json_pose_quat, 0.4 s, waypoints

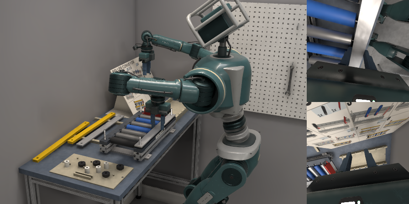R 540 -342 1020, 0 -1 -100, -2 -100 1, 38. L 293 68 884, -1 -1 -100, -100 1 1, 35. Base. Camera -318 1537 1586, 37 -86 -34, -92 -40 1
{"right": {"position": [0.540, -0.342, 1.020], "rotation": [0.004, 1.000, -0.010, 0.002], "gripper": 0.038}, "left": {"position": [0.293, 0.068, 0.884], "rotation": [0.005, 0.705, -0.709, 0.000], "gripper": 0.035}, "base": [0.000, 0.000, 0.000]}

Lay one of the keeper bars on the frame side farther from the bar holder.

{"left": {"position": [0.293, 0.068, 0.881], "gripper": 0.000}}
